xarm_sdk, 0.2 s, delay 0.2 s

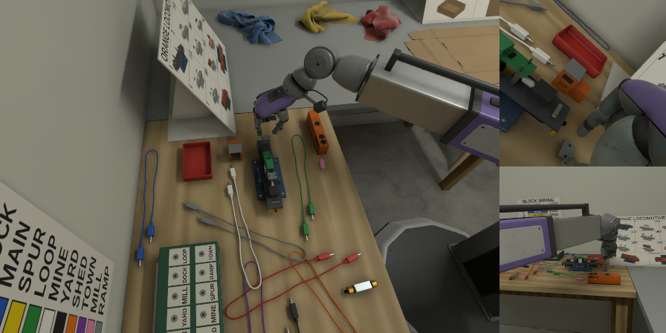R 680 -372 36, 0 0 -100, 100 -2 0, 8, tips 15 28 121, 16 69 122, 7 33 75, -8 28 69, -17 30 60. Base. Camera 804 128 625, -8 -55 -83, -99 14 0
arm.set_servo_cartesian([680.1, -371.5, 35.6, 179.9, 0.2, 88.9])
arm.set_gripper_position(72)
arm.move_thumb(15.3, 27.9, 121.1)
arm.move_index(15.6, 68.6, 122.5)
arm.move_middle(6.9, 33.0, 74.8)
arm.move_ring(-8.1, 28.4, 69.0)
arm.move_little(-17.1, 29.9, 60.0)
base.move(0.0, 0.0, 0.0)

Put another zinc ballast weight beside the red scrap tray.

arm.set_servo_cartesian([685.1, -332.6, 90.3, 180.0, 0.2, 88.9])
arm.set_gripper_position(113)
arm.move_thumb(15.4, 25.8, 122.1)
arm.move_index(15.6, 69.9, 123.5)
arm.move_middle(6.9, 34.7, 82.1)
arm.move_ring(-8.6, 30.7, 77.5)
arm.move_little(-18.1, 31.9, 69.0)
